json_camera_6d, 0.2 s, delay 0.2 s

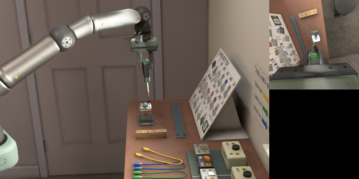R 49 -101 1934, 9 92 38, -98 3 17, 32. Base. Camera 845, -5 -93 -35
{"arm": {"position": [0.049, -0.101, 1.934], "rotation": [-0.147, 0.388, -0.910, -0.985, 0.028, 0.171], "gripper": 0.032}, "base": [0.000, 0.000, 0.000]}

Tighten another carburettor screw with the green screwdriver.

{"arm": {"position": [0.049, -0.102, 1.935], "rotation": [0.720, 0.197, -0.666, -0.687, 0.337, -0.643], "gripper": 0.026}, "base": [0.000, 0.000, 0.000]}
